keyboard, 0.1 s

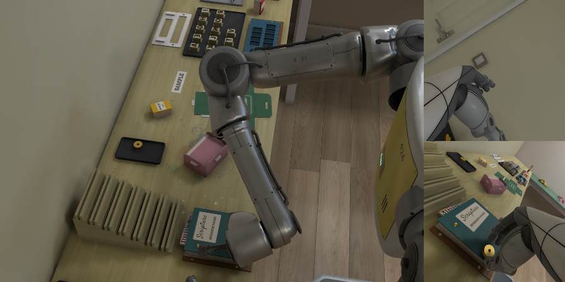R 68 1117 631, 0 100 -1, 5 1 100, 31, tips 15 27 134, 26 74 135, 6 74 135, -11 43 71. L -66 806 350, -67 -12 73, 74 2 68, 104, tips 9 10 133, 25 -112 135, 6 -113 135, -11 -113 131. Base. Camera 1176, 1 76 65, 100 -1 0

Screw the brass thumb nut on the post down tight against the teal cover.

R> f2 q6
